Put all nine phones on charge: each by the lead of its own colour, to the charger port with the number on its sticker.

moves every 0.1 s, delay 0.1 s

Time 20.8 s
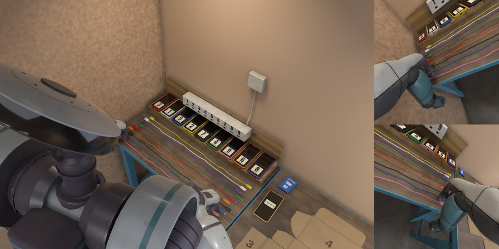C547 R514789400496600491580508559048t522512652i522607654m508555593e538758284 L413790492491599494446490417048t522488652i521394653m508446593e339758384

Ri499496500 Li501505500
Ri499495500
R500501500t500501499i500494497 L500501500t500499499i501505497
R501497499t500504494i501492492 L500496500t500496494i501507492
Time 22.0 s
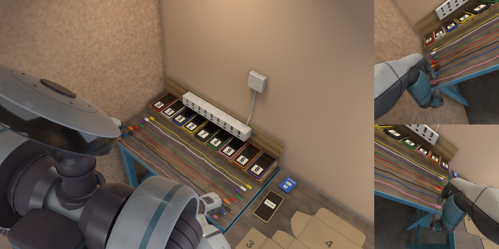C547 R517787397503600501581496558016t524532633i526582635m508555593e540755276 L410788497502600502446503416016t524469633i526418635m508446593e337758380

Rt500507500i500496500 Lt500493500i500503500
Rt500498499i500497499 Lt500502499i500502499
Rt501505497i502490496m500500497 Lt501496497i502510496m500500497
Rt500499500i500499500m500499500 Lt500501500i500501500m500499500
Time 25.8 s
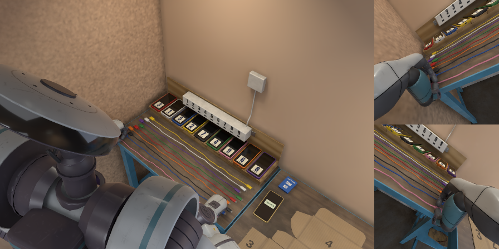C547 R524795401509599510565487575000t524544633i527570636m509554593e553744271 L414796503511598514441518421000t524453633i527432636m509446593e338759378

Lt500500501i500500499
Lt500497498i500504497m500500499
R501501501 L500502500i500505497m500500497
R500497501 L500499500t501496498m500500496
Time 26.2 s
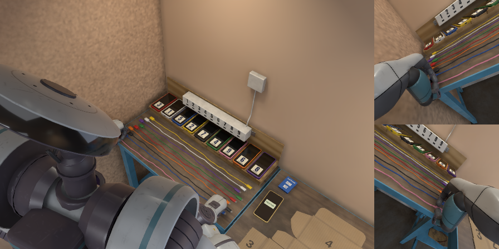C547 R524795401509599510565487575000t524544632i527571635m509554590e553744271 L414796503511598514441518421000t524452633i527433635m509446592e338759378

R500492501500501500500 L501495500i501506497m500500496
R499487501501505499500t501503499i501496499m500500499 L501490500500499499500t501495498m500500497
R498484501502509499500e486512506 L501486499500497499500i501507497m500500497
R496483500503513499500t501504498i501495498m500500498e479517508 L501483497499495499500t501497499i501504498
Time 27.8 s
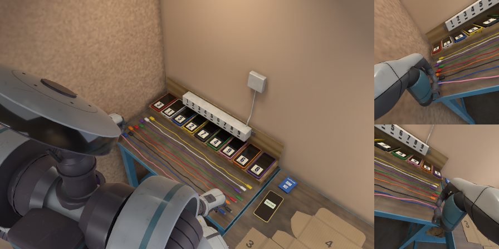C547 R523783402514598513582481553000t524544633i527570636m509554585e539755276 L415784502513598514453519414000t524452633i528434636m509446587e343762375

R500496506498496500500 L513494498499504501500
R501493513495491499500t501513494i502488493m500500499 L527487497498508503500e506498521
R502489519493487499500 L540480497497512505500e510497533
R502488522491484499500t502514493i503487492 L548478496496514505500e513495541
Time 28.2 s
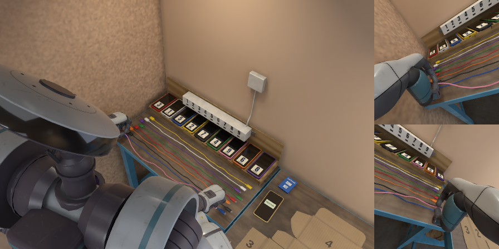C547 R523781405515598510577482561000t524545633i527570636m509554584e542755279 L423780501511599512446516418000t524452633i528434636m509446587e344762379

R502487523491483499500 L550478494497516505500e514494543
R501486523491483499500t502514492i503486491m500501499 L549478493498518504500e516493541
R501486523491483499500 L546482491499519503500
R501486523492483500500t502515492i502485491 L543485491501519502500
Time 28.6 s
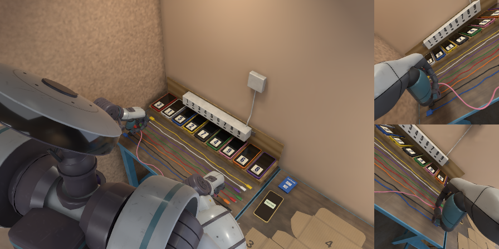C547 R524775415517599500559490580000t525545633i528570636m509555583e551753293 L444771498506600507426509433000t524452633i528434636m509446587e350760397

R501489522492482500500 L540491491502519501500
R501490522494482500500t502516491i503484490m500500499 L538492491503519500500
R502490522495482501500 L535494490504519499500
R502492520496481502500t502517490i503483489m500500499 L533495490504519499500e512496514
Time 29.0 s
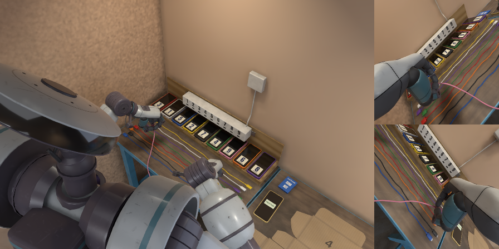C547 R524771424519598493537499593000t525545633i528570636m509555583e559750305 L461766494505599510410509456000t524452633i528434636m509446587e355756408

R502493520497481503500 L532496490504519499500e514496514
R502495519498481503500t502518490i503482489m500500499 L533495490504519499500e514496516
R502496518499481504500 L532497490504519499500e514496516
R502497518500481504500t503519489i504481488m500500499 L532496491504519499500
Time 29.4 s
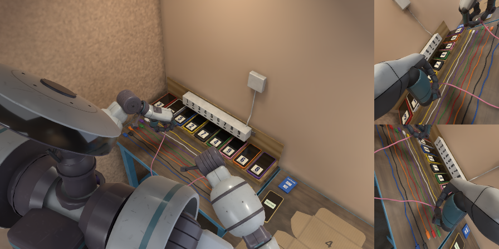C547 R525768432519598493509505599000t524545633i527570636m509555582e566744313 L475764490509598515402512483000t524452633i528434636m509446587e361754415

R502497518500481504500 L532495492504519499500
R502499517500481505500t503520488i504480487m500500499 L532496491504518499500
R502500516501482506500 L531496491504518499500
R503500516502482506500t503521487i504479486m500500499 L530496491504518499500
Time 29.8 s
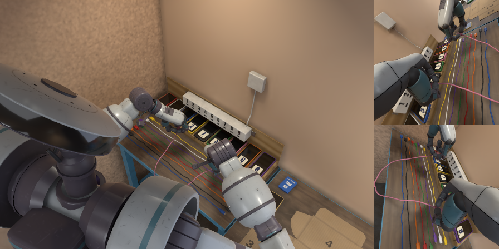C547 R526767440515599496481506598000t525545633i528570636m509555581e573738316 L489763486515597518401513511000t524452633i528434636m509446587e368752423

R502501516502481506500 L526496493504515499500
R502501516501481506500 L520498494503511499500
R503502516501482506500t503523486i504478485m500500499 L510499497501506499500
R503503516501482506500 L503499499
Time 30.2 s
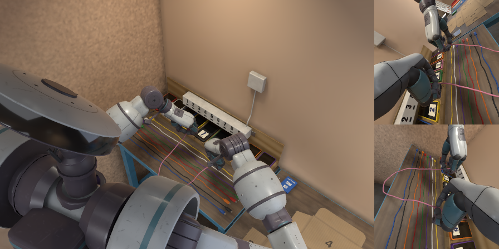C547 R526768446509600501455503589000t524545633i527570636m509555580e577733320 L499761483519596520406512532000t524452633i528434636m509446587e375749428

R504505517501482506500
R505509518500482507500
R508517520499484508500
R510525521498487509500
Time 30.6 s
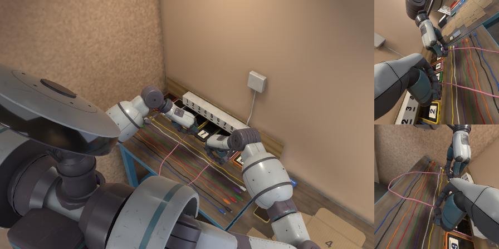C547 R528771454499600502433498574000t525545633i528570636m509555579e579730327 L499761483520596520406513532000t524452633i528434636m509446587e376749429

R512533519496492508500
R512534516495497506500
R511526512496500503500
R509514509498501501500
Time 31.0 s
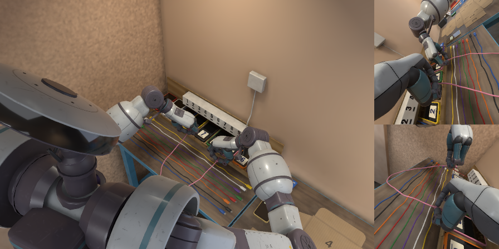C547 R533784461489599495426495567000t525545633i528570636m509555579e574733337 L499761483520596520406513532000t524452633i528434636m509446587e376749429

R505505505
L500500500
hold
hold
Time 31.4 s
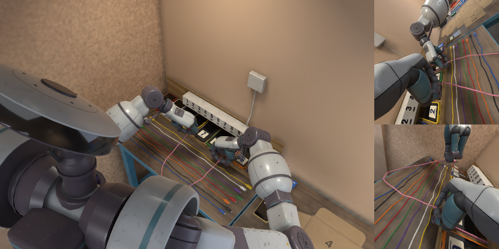C547 R534786463488599494427495568000t525545633i528570636m509555579e573734340 L499761483520596520406513532000t524452633i528434636m509446587e376749429

hold
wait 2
R503500502
R505500503
R505499503
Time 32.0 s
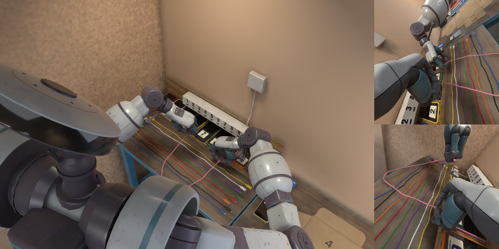C547 R535786464488599494427495568000t525545633i528570636m509555579e573734340 L499761483520596520406513532000t524452633i528434636m509446587e376749429

R503499502
R502499502
R502499501
R501500501
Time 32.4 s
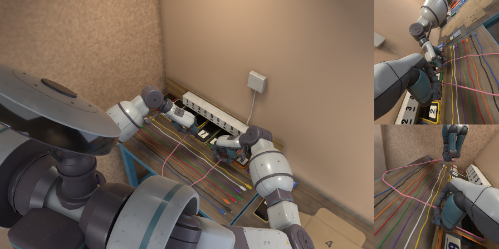C547 R537786464488599494427496568000t525545633i528570636m509555579e573733341 L499761483520596520406513532000t524452633i528434636m509446587e376749429

R500501502
R499502502
R499502502
R500501501
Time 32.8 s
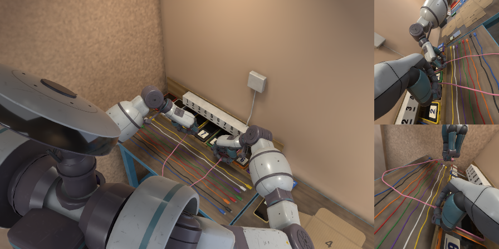C547 R537786465488599494427495568000t525545633i528570636m509555579e572733342 L499761483520596520406513532000t524452633i528434636m509446587e376749429

R502500501
R503499500
R503498500
R502499501
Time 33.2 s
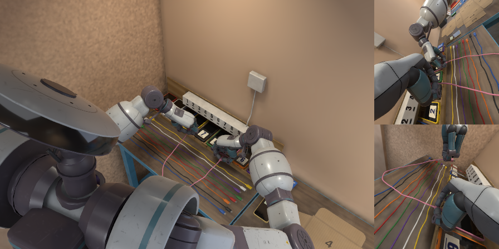C547 R537786465489599494427496568000t525545633i528570636m509555579e573733342 L499761483520596520406513532000t524452633i528434636m509446587e376749429

R502501503
R502501504
R503501505
R505501506
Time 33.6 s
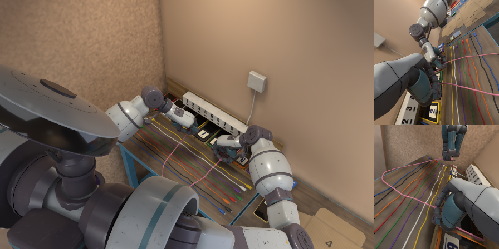C547 R537786465488599494427496568000t525545633i528570636m509555579e572733342 L499761483520596520406513532000t524452633i528434636m509446587e376749429

R507500507
R507500506
hold
R505500504
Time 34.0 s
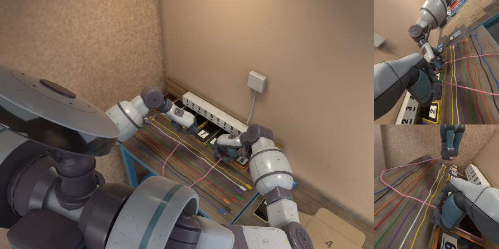C547 R538786466489599494427496568000t525545633i528570636m509555579e572733343 L499761483520596520406513532000t524452633i528434636m509446587e376749429

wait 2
R502500501t502517490i502483489
R500500499t501506497i501494497
Rt500499500i499500500
R499498499i500501500
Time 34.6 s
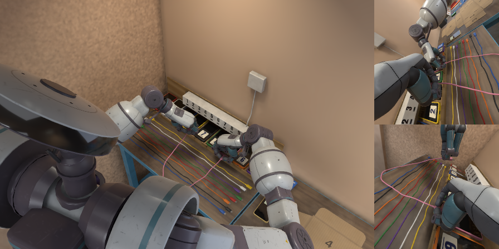C547 R538786466489599494427496568000t526545633i529570636m509555579e572733343 L499761483520596520406513532000t524452633i528434636m509446587e376749429

R497488497t500499500i500501500
R495478494500502500500t500498500i500502500
R491478487501508498500t500497500i499504500m500500502
R487487480502514497500t499496500i498505500m500499507
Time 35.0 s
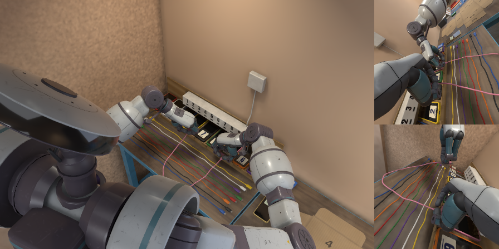C547 R536781465489599494428496569000t525544633i529572636m509555579e574732341 L499761483520596520406513532000t524452633i528434636m509446587e376749429

R484492477503517497500i498504499m500498509
R485494477504518497500m500499509 L502499499500501501500
R485496478504519497500m500500506 L514500495499504501500
R484497478504518497500m500501504 L529501490498508501500
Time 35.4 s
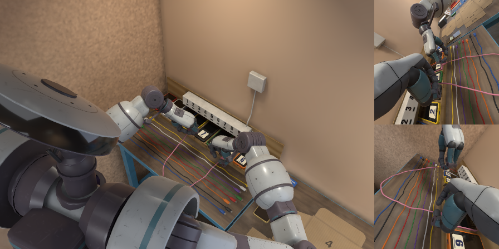C547 R531777456493600501445495583005t525540633i526577635m509553588e576733326 L499761483520596519406513533000t524452633i528434636m509446587e376749429

R484497478504518496500 L543501486497511502500e541495510
R485496478503518496500i500499500e490511472 L551500483496513502500
R484497478503518496500 L554500481496514502500
R484497478504518496500m500500501 L553501481496514502500
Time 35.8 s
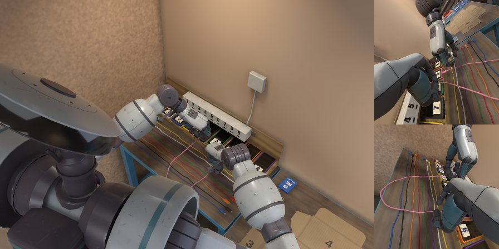C547 R524775447499600508469492595006t524540633i526577635m509554592e573737313 L516761477520597512412512546000t524452633i528434636m509446587e392747433

R484497478504518496500 L552502484495513503500e547476520
R484497478503518496500 L550506489494512504500e548471520
R484497479503519496500 L541514503492508505500
R484498479503519496500 L532521512491504507500
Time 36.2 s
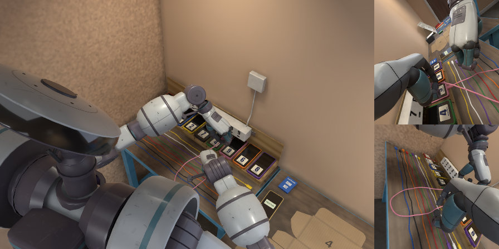C547 R517773438507599513494487599005t524540633i526576635m509554593e563746303 L538763470517599501422512561000t524452633i528434636m509446587e414737440

R483498478503518496500 L520519515494501506500
R483497478503518495500 L513510512498500503500
R482497478502518495500 L505504507
R482498478502518495500
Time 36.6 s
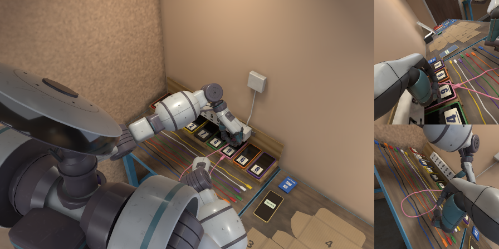C547 R511772429515598516520481596005t524540633i526576635m509554593e547756296 L548770474508599491424512564000t524452633i528434636m509446587e431728443

R483499479502518496500e457519493
R484499478502519496500e457516493
R487500477501519497500e458514493
R490502475500519499500
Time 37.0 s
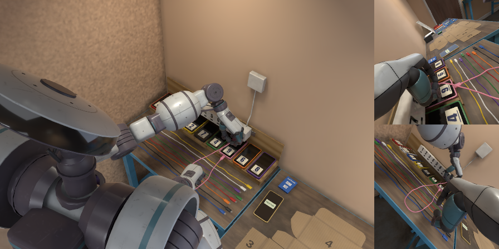C547 R504770420524596516544475586005t524540633i526576635m509554593e529764291 L548771475508599492424512563000t524452633i528434636m509446587e431728443

R495506471498518501500
R502508469496517504500
R512512469493514508500 L500499500
R520517469492511512500e496495480
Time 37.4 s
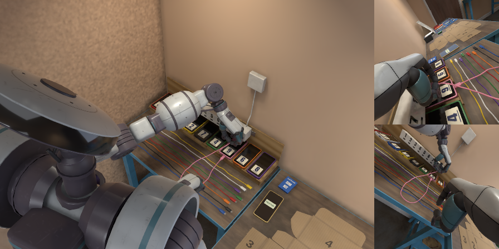C547 R503771408524597509566477571005t524540633i526576635m509554593e514767284 L548770475509599492423512563000t524452633i528434636m509446587e431728443

R526519471491508514500e505492478 L501501500499500500500
R528518473491507514500e507491478
R524513478493505513500e506492483
R517511482495504510500e505494486
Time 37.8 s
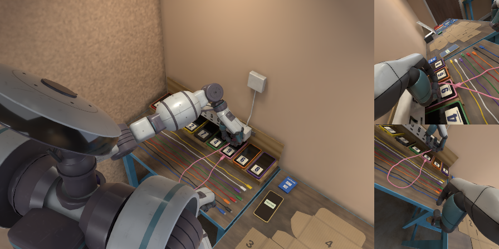C547 R512778395506600495578499563005t524540633i526576635m509554593e515764275 L548770475509599491423512563000t524452633i528434636m509446587e431728443

R509506490497502505500e502497493
hold
R500499501
hold
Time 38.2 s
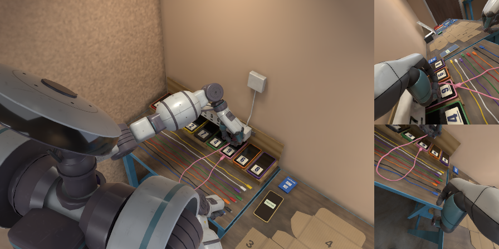C547 R517781390496599491580509560005t524540633i526576635m509554593e516762271 L548770475509599491424512563000t524452633i528434636m509446587e431728443

hold
L500499500
hold
hold
